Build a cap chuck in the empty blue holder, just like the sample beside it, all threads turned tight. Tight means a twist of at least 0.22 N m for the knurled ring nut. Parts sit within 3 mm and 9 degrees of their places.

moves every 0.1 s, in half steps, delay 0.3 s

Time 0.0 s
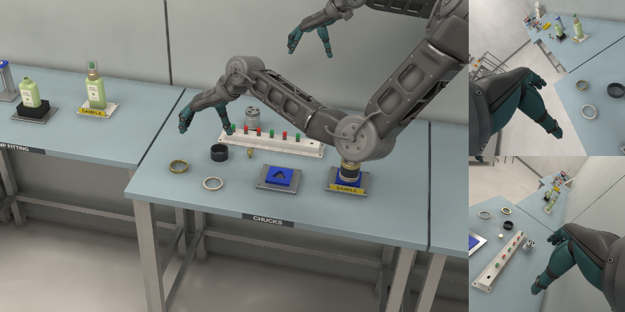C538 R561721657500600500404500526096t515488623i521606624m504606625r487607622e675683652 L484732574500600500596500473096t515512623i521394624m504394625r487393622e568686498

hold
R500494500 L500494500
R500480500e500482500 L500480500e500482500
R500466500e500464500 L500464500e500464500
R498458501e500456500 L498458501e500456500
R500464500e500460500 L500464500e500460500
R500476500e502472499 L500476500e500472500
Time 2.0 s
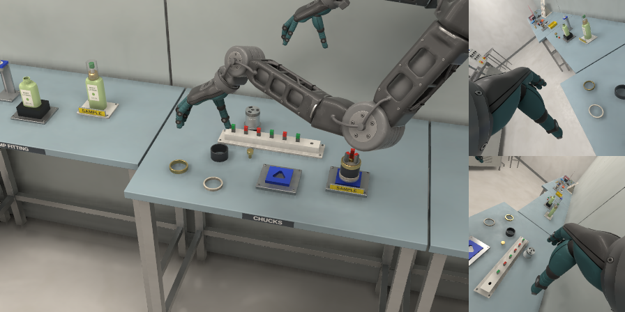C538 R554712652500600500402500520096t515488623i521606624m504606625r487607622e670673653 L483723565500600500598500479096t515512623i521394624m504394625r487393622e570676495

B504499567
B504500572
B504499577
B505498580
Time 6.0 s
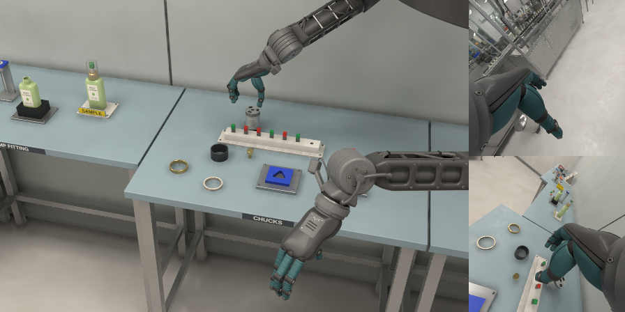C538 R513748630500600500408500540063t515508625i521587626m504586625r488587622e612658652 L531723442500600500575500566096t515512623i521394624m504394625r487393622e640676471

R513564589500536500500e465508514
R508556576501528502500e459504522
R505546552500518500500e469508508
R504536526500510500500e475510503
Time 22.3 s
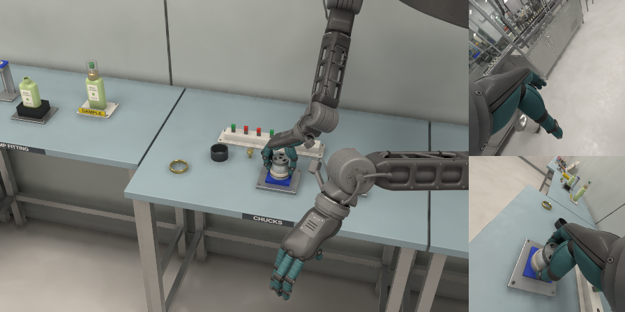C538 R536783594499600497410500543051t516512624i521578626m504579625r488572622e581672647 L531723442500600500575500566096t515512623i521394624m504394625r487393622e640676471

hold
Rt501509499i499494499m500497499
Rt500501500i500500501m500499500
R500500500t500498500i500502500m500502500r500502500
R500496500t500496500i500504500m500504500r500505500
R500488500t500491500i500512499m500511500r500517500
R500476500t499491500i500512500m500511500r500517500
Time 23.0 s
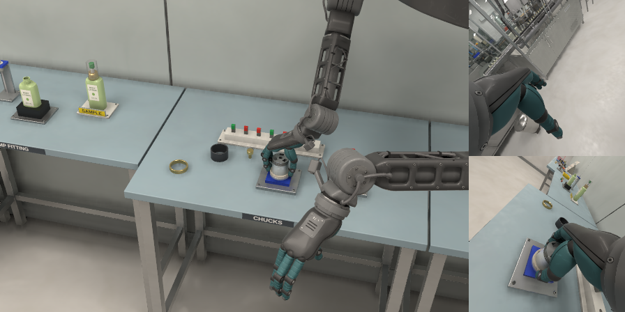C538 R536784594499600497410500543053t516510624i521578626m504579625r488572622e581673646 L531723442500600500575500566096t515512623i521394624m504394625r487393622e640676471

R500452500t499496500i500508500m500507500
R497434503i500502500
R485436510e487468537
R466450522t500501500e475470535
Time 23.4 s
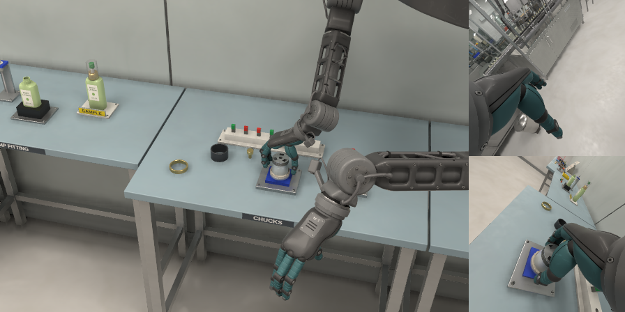C538 R536780594499600497410500543073t515502625i521590626m504590625r488588622e581671648 L531723442500600500575500566096t515512623i521394624m504394625r487393622e640676471

R437468542e463470532
R414488560502500499500e453470527
R398504568e446476517
R394518569502500499500e446484506
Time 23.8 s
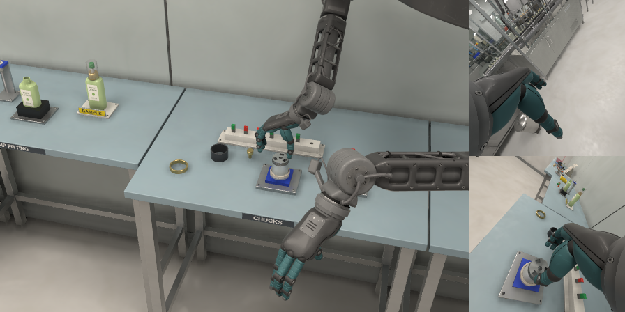C538 R531768597499600497410500543073t515503624i521591626m504590625r488591622e578665655 L531723442500600500575500566096t515512623i521394624m504394625r487393622e640676471

R398528568e451492496
R401536567502500499500e456502487
R417544556e463514478
R434546545
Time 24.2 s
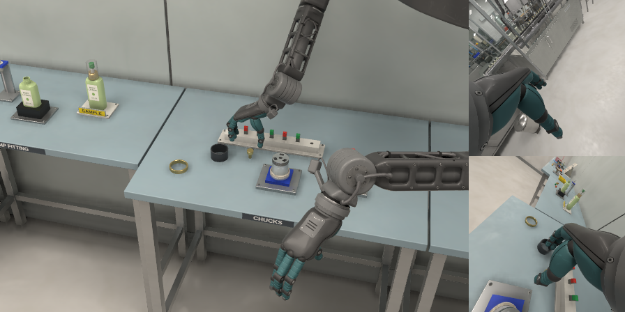C538 R509770612500600499410500543073t515503624i521591626m504590625r488591622e568660659 L531723442500600500575500566096t515512623i521394624m504394625r487393622e640676471

R459542527
R482536514
R495522504
hold
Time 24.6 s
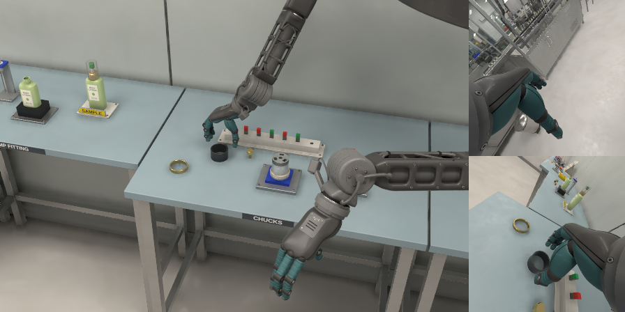C538 R492779623500600499410501543072t515503624i521591626m504590625r488591622e560662655 L531723442500600500575500566096t515512623i521394624m504394625r487393622e640676471

hold
hold
R500514500
R501526502
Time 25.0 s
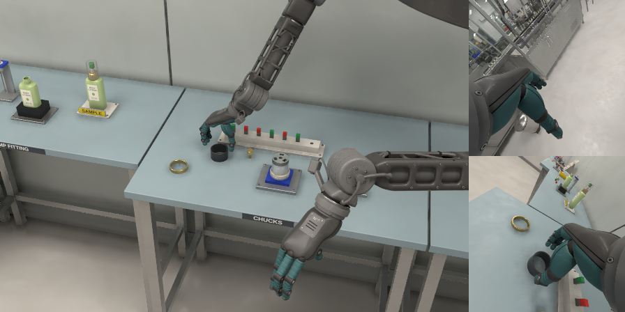C538 R491783624500600500410500543072t515503624i521591626m504590625r488591622e559665651 L531723442500600500575500566096t515512623i521394624m504394625r487393622e640676471

R502528499500498500500
R500520500
R500510500
hold
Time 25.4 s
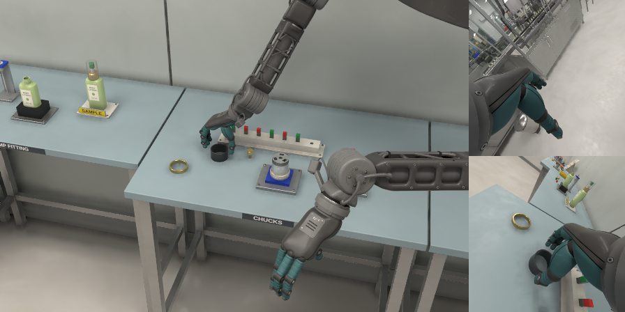C538 R491787624500600499409500542072t515503624i521591626m504590625r488591622e559667649 L531723442500600500575500566096t515512623i521394624m504394625r487393622e640676471

R501502502
hold
hold
Rt500505500i500496500m500495500r500496500
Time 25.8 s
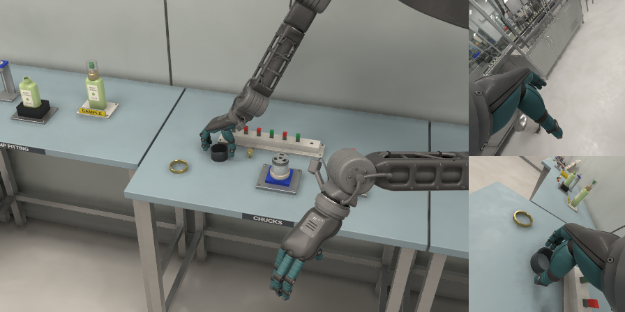C538 R491789624500600500409500542072t515503624i521591626m504590625r488591622e559669647 L531723442500600500575500566096t515512623i521394624m504394625r487393622e640676471

hold
Ri500496500m500495500r500496500
Rt500504500i500496500m500495500r500495500
Rt500504500i500496500m500495500
Rt500504500i500496500m500495500r500495500
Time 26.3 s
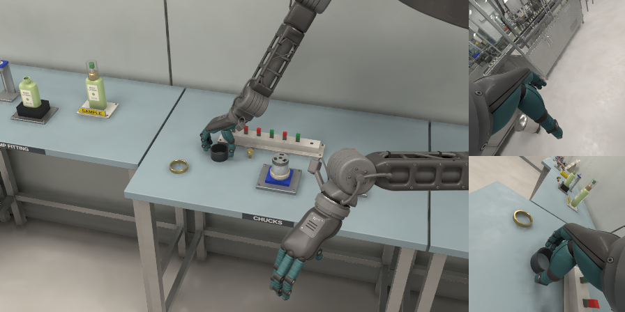C538 R491789624500600500409500542066t515506624i521588626m504587625r488588622e559669647 L531723442500600500575500566096t515512623i521394624m504394625r487393622e640676471

Rt500504500i500495500m500495500r500495500
Rt500504500i500495500m500495500r500495500
Rt500504500i500495500m500495500r500495500
Rt500499500i500495500m500501500r500495500
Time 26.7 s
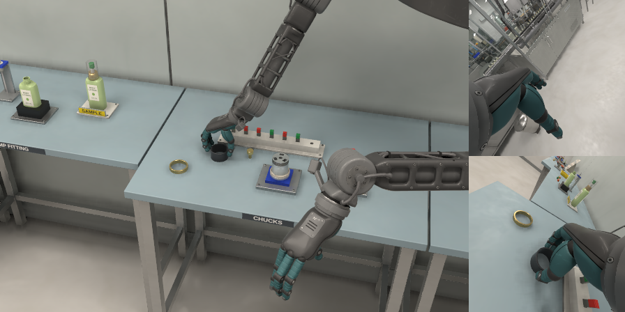C538 R491789624500600500409500542057t515511624i521583626m504581625r488583622e559669647 L531723442500600500575500566096t515512623i521394624m504394625r487393622e640676471

Rt500504500i500498500m500499500r500495500
Rt500513499i500495499m500497499
Rt501521497i500491498m500494498
Rt501521496i500489498m500494498
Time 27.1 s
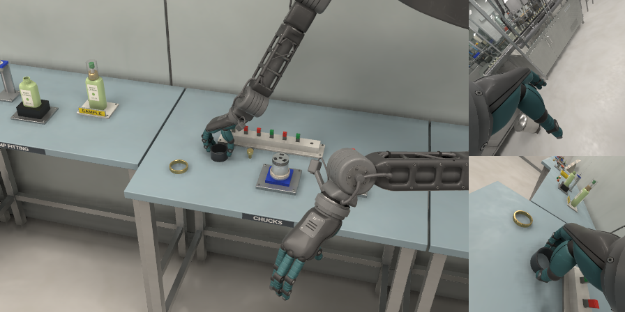C538 R491789624500600500409500542052t515511625i521578626m504578626r488577622e559669647 L531723442500600500575500566096t515512623i521394624m504394625r487393622e640676471

R500496500t501521496i500487498m500492498r500498500
R501486497t501520497m500491499
R507472495500498500500
R525458482499492498500
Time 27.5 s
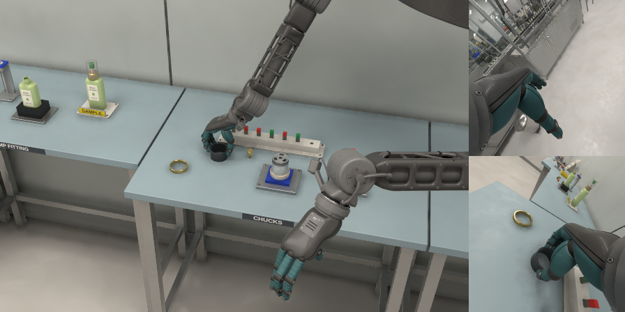C538 R491789624500600500409500542049t515514624i521579625m504578625r488573622e559669647 L531723442500600500575500566096t515512623i521394624m504394625r487393622e640676471

R545450467499484496500e504458548
R563446454498478494500e500450549
R578444446497472493500
R586448440498468490500
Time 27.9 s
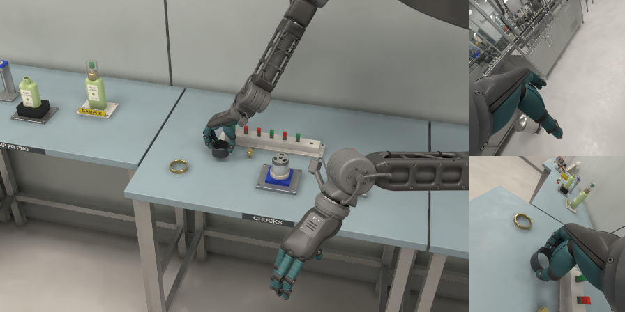C538 R493783622501600500408501540049t515514624i521578625m504578626r488571622e560665652 L531723442500600500575500566096t515512623i521394624m504394625r487393622e640676471

R587452438498466490500
R585458437498468490500e495470521
R584464439498472490500e494480513
R575476445499476492500e502494506
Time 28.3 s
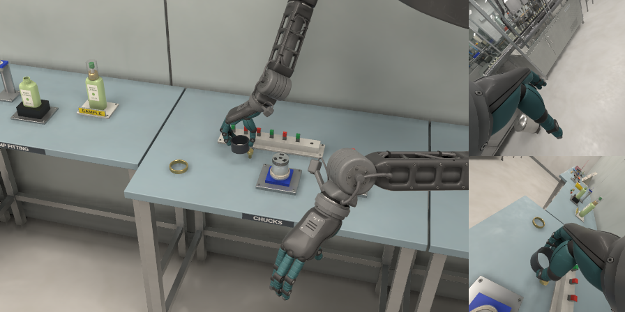C538 R510771611506600499402506521049t515514624i521578625m504578626r488571622e561655662 L531723442500600500575500566096t515512623i521394624m504394625r487393622e640676471

R563488454500482494500e508504499
R545500467499488496500e510512494
R526510479499494498500e510514492
R512510491
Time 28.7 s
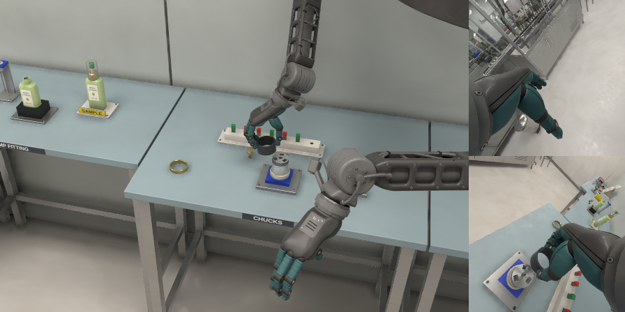C538 R528763598512599500401512500049t515514624i521578625m504578626r488571622e561651665 L531723442500600500575500566096t515512623i521394624m504394625r487393622e640676471

hold
hold
hold
hold
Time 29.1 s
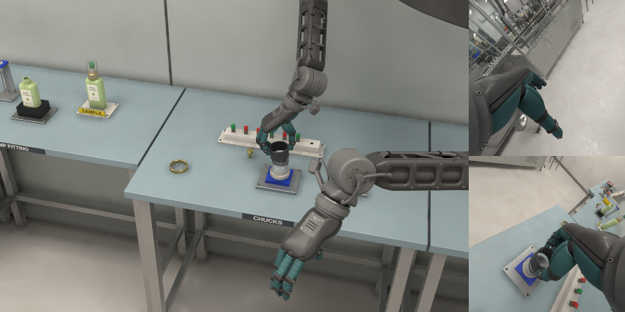C538 R535764593514599501401514494049t515514624i521578625m504578626r488571622e563653663 L531723442500600500575500566096t515512623i521394624m504394625r487393622e640676471

R501506502
R503510503502498499500
R507512502
R507510502501500502500
R509512501499500509500
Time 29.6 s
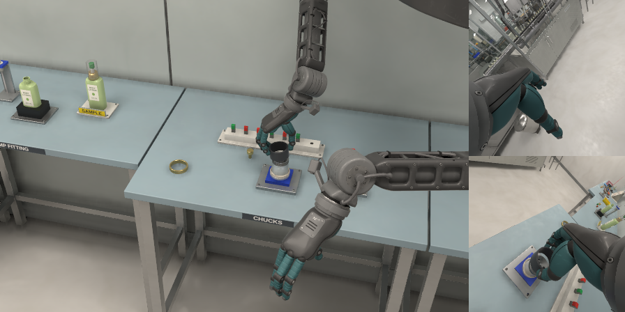C538 R534765594514599501401514494049t515514624i521578625m504578626r488571622e563654663 L531723442500600500575500566096t515512623i521394624m504394625r487393622e640676471

R509512501500500515500
R508508499498500511500
R504502500500500504500
R500500500
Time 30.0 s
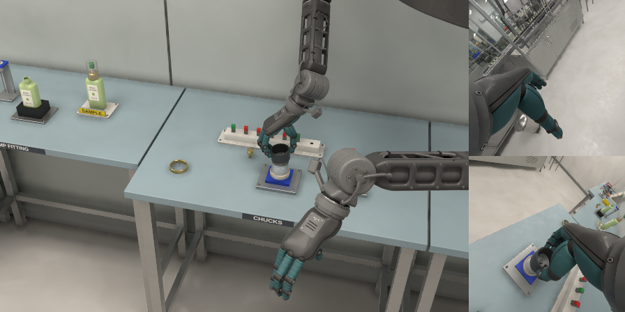C538 R536767594511599502401511493049t515514624i521578625m504578626r488571622e566655662 L531723442500600500575500566096t515512623i521394624m504394625r487393622e640676471

hold
R500502500
R501510502498500507500
R503520501499500513500
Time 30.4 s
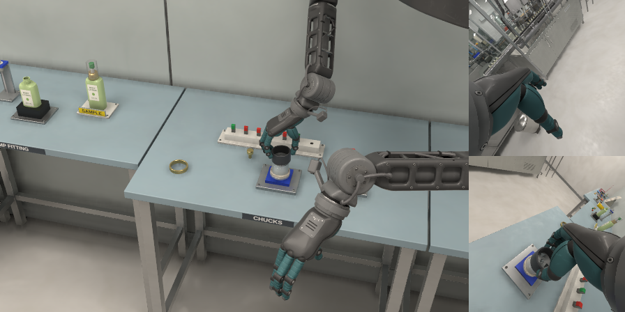C538 R536768594506600501400506493049t515514624i521578625m504578626r488571622e569657662 L531723442500600500575500566096t515512623i521394624m504394625r487393622e640676471

R504532500
R500540500
R500536500
R502526499
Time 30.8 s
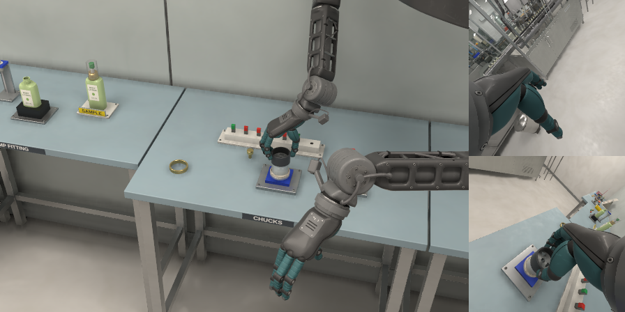C538 R537771594501600501400501493049t515514624i521578625m504578626r488571622e572659661 L531723442500600500575500566096t515512623i521394624m504394625r487393622e640676471

R500512500
R500504500
hold
hold
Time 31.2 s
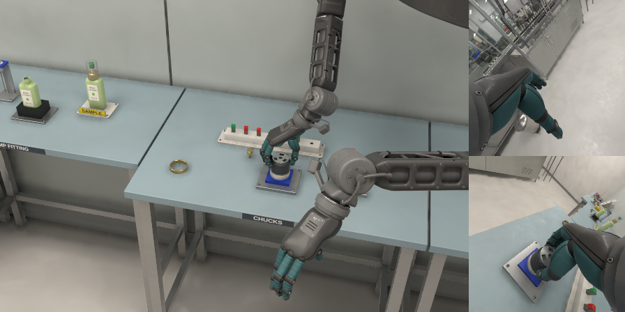C538 R537778594500600501400500493049t515514624i521578625m504578626r488571622e574663657 L531723442500600500575500566096t515512623i521394624m504394625r487393622e640676471

Rt501511499i499494499m501496499
R500500500t501500500i500499500m500499500
R500498500t500498500i500502500m500502500r500502500
R500496500t500496500i500504500m500504500r500505500
R500488500t499491500i500511500m500512500r500516500
R499476498t499490500i500512500m500512500r500518500
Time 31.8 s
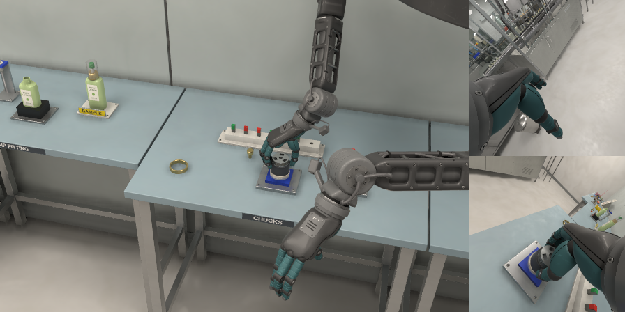C538 R536778594500600501400500493051t516513624i521579625m504578626r488571622e574664657 L531723442500600500575500566096t515512623i521394624m504394625r487393622e640676471

R494460500t499494500i500507500m500508500e485478521
R483450505500502500500t500498500e475470525
R449458512500508500500e466474518
R417474518500512500500e460484507
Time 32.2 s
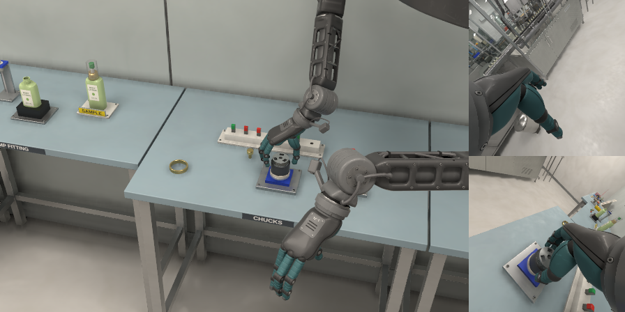C538 R536776594500600501400500493069t515505625i521589625m504588626r488585622e574662658 L531723442500600500575500566096t515512623i521394624m504394625r487393622e640676471

R390492522500518500500e457498493
R377506527500520500500e457508483
R373514526500522500500e457516474
R374520528501524502500e458524465
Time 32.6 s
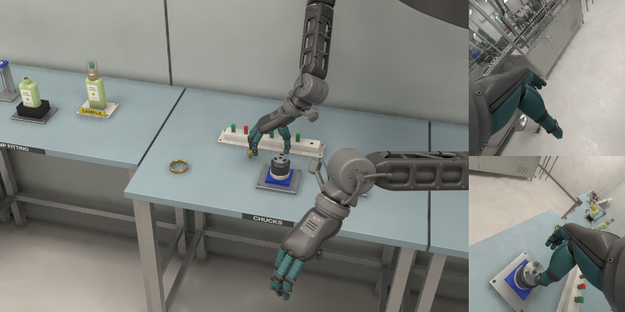C538 R526767596500600501400500498073t515503625i521591625m504591626r488591622e567657662 L531723442500600500575500566096t515512623i521394624m504394625r487393622e640676471

R375526525499526503500e461530455
R377530525500526500500
R379534526500524500500
R385538526500522500500
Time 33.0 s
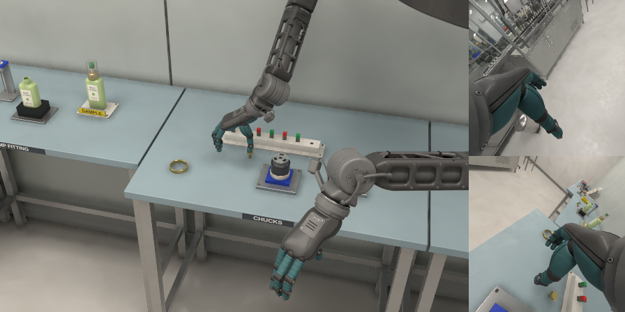C538 R500770602500600501401500515073t515503625i521591625m504591626r488591622e558660656 L531723442500600500575500566096t515512623i521394624m504394625r487393622e640676471

R401542522501518502500
R417542518501514502500
R445538513501508502500
R469532508501504502500
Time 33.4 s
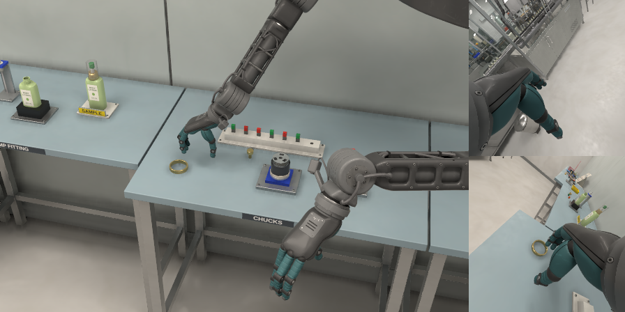C538 R473778607501600500405501532073t515503625i521591625m504591626r488591622e549668643 L531723442500600500575500566096t515512623i521394624m504394625r487393622e640676471

R491520504
hold
hold
hold
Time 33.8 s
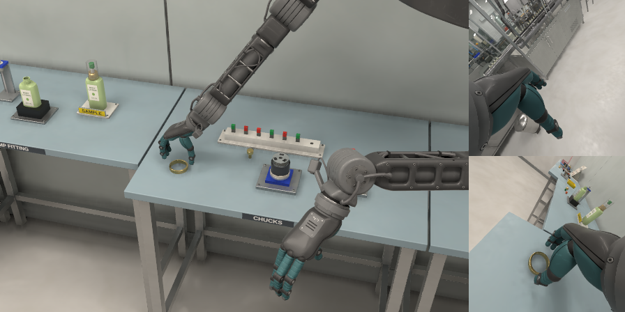C538 R460786610500600500408500539073t515503625i521591625m504591626r488591622e542673627 L531723442500600500575500566096t515512623i521394624m504394625r487393622e640676471

hold
R500512500
R498526501
R499528498
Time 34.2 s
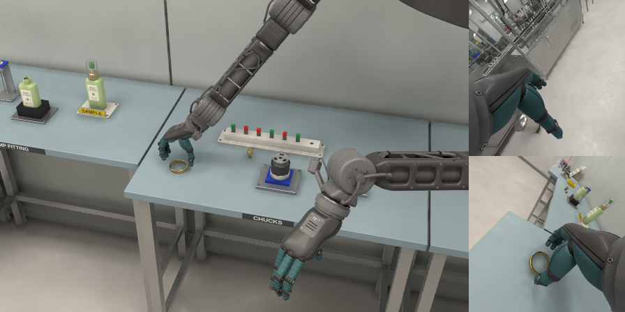C538 R460786610500600500408500539073t515503625i521591625m504591626r488591622e542673625 L531723442500600500575500566096t515512623i521394624m504394625r487393622e640676471

R500520500
R501510502
hold
R500500500
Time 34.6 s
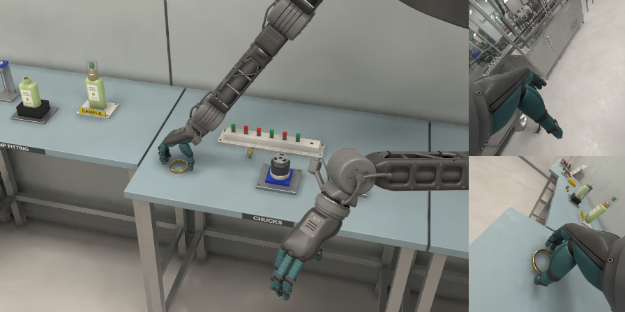C538 R459791610500600500408500539073t515503625i521591625m504591626r488591622e540675619 L531723442500600500575500566096t515512623i521394624m504394625r487393622e640676471

hold
Rt500504500i500495500m500495500r500496500
hold
Rt500504500i500495500m500495500r500496500
Rt500504500i500495500m500495500r500496500
Rt500504500i500495500m500495499r500496500
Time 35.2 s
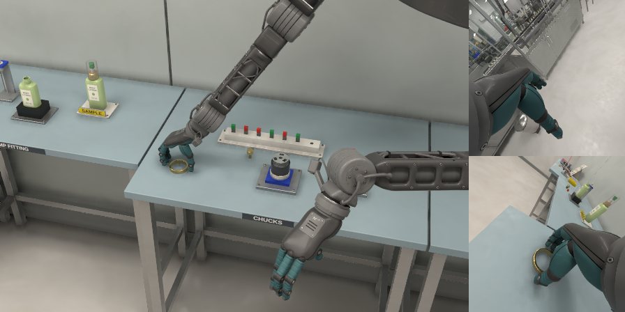C538 R459792610500600500408499539072t515503625i521590625m504590626r488591622e540675617 L531723442500600500575500566096t515512623i521394624m504394625r487393622e640676471

Rt500504500i500495500m500494499r500496500
Rt500504500i500495500m500495500r500495500
Rt500504500i500495500m500495500r500495500
Rt500499500i500499500m500499500r500495500
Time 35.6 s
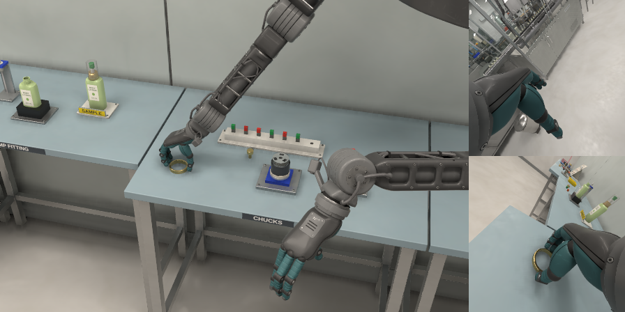C538 R459792610500600500408499539059t515509625i521583625m504583626r488585622e540675617 L531723442500600500575500566096t515512623i521394624m504394625r487393622e640676471

Rt500507500i500497500m500499500r500494500
Rt500515498i500494499m500497499
Rt501521498i499490499m500495499
R500498500t501518498
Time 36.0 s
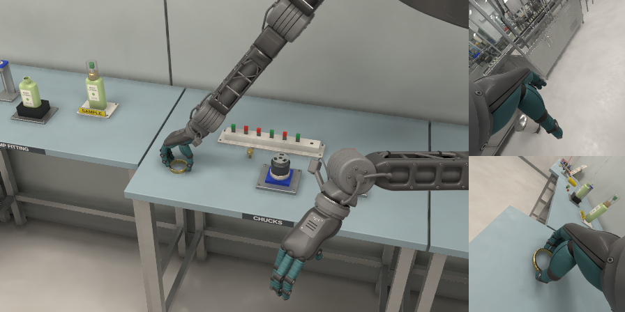C538 R459792610499600500408499539054t515510625i521579625m504579625r488579622e540675617 L531723442500600500575500566096t515512623i521394624m504394625r487393622e640676471

R502488499500496500500t501519497i499487498m500492498r500497500
R506476500500486500500m501491498
R519466499499466498500
R535464495499446498500e512462603
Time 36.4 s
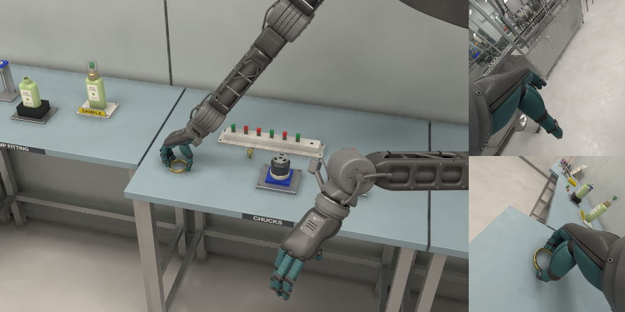C538 R460792610500600500408499539051t515513625i521579625m504579625r488575622e540675617 L531723442500600500575500566096t515512623i521394624m504394625r487393622e640676471

R546466491499430498500
R551470488500420496500
R551474488500416496500
R548478492499416496500
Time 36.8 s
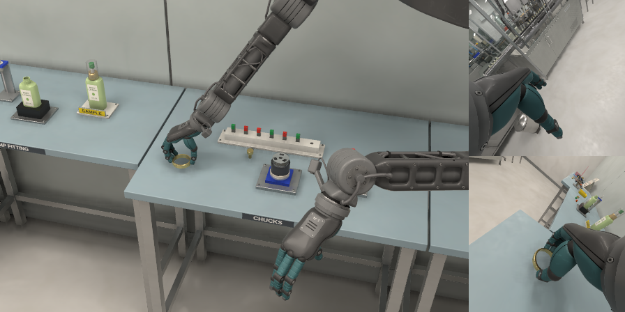C538 R464785609500600500401500517051t515513624i521578625m504579625r488572622e543670633 L531723442500600500575500566096t515512623i521394624m504394625r487393622e640676471

R546480493499416496500
R544480491501416497500
R542482492501418497500
R542484492501418497500
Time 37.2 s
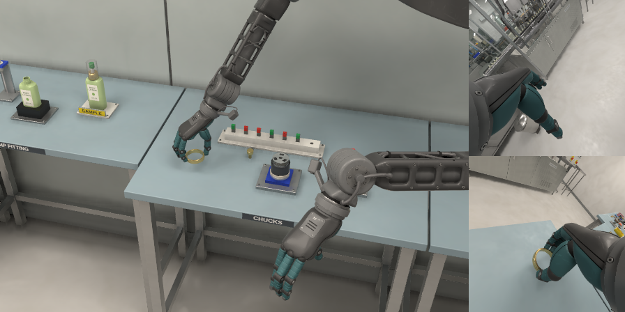C538 R475780607502600502409502458051t515513624i521578625m504579625r488572622e540659648 L531723442500600500575500566096t515512623i521394624m504394625r487393622e640676471

R543484494501416497500
R540484493503416497500e476482492
R540486493504416499500e479488489
R540486493504416499500
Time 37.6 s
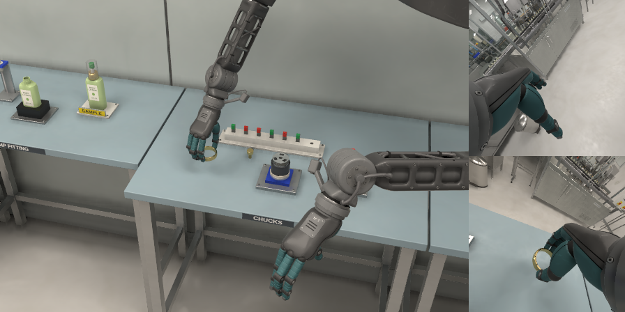C538 R485776606501600504450504413051t515513624i521578625m504579625r488572622e534651650 L531723442500600500575500566096t515512623i521394624m504394625r487393622e640676471

R540486493502416499500
R540486493502418499500
R540488493502418499500
R540488493503418501500
